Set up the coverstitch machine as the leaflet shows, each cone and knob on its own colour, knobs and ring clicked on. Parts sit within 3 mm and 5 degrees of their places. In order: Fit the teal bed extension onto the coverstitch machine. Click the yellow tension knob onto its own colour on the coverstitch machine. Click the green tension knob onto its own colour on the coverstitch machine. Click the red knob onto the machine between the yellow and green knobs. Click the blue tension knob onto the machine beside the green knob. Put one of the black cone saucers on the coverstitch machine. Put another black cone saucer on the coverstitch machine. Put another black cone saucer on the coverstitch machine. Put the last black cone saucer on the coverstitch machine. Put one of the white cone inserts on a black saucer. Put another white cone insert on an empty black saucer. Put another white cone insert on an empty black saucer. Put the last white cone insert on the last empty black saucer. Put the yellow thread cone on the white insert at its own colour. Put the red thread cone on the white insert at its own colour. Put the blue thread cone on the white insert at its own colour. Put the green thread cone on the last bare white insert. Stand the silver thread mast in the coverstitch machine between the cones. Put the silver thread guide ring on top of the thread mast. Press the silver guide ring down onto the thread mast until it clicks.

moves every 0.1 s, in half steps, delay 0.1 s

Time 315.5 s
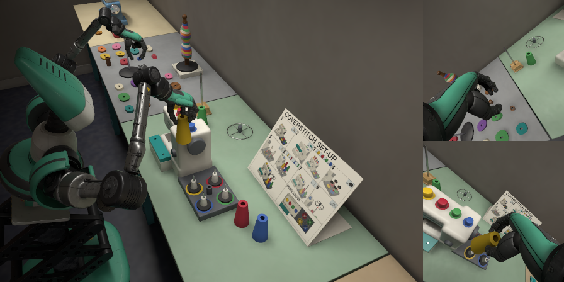C539 R481669484500600500589500545030t515523624i523568625m506569625r490543556l478542551e446666405 L419671616500600500409500459028t515475624i523432625m507432625r490460566l479461560e333679609

R524598468500504500500e486550449
R517600480
R512588489500502500500
R509574495500502500500
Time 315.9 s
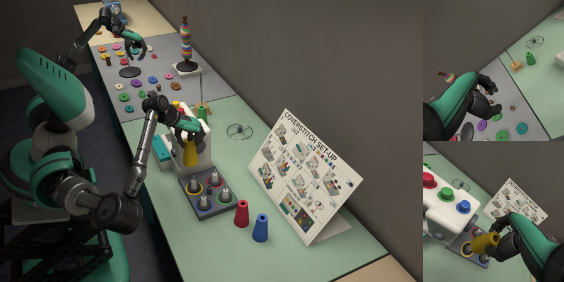C539 R485689478500600500590500543030t515523624i523568625m506569625r490543556l478542551e444676394 L419670616500600500409500459028t515475624i523432625m507432625r490460566l479461560e333679609

R505556497
R504542498
R503524497
hold
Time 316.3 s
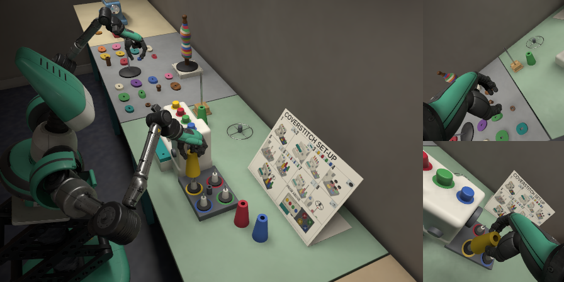C539 R487700477500600500591500542030t515523624i523568625m506569625r490543556l478542551e442682390 L419670616500600500409500459028t515475624i523432625m507432625r490460566l479461560e333679609

hold
hold
R499516502
R500538503
R502558501
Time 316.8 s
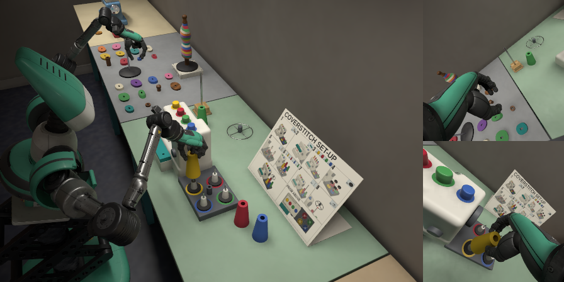C539 R487701477500600500591500542030t515523624i523568625m506569625r490543556l478542551e442682390 L419670616500600500409500459028t515475624i523432625m507432625r490460566l479461560e333679609

R500562500
R498560499
R500554500
R499540502
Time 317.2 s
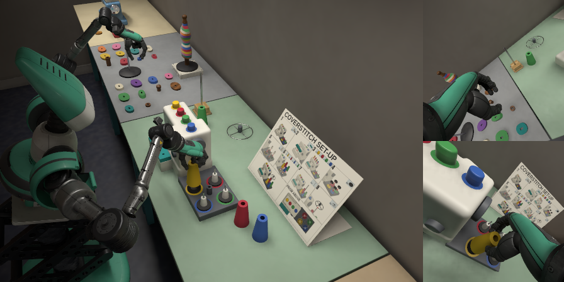C539 R487713477500600500591500542030t515523624i523568625m506569625r490543556l478542551e441687387 L419670616500600500409500459028t515475624i523432625m507432625r490460566l479461560e333679609

R500526500e497500497
R500512500
hold
hold
